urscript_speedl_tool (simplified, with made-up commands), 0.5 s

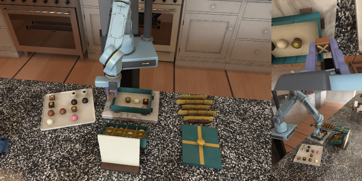R -94 674 764, -1 100 0, -100 -1 3, 23. Base. Camera 761, 0 65 76, 100 0 0

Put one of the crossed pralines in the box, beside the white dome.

speedl(in_tool([0.045, -0.190, 0.015, 0.01, -0.01, 0.18]), a=5)
rq_move(195)
set_base([0.000, 0.000, 0.000])
